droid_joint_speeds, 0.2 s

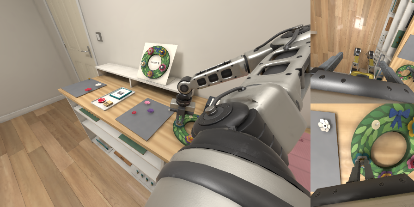R joints 44 119 -73 124 94 -58 82, 209 -483 45, 0 0 -100, -97 -26 0, 13. L joints 150 22 -120 83 -36 97 -130, 389 106 395, 0 0 -100, 0 -100 0, 110. Torso joints 376. Base. Head -56 35. Camera 89 -73 446, 46 -68 -57, -83 -56 0

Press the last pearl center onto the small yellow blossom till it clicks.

[-0.01, -0.01, -0.01, -0.01, -0.01, 0.01, 0.00, 1.00, 0.00, 0.00, 0.00, 0.00, 0.00, 0.00, 0.00, 0.00, 0.000, 0.000, 0.000, 0.00, 0.00, 0.00]
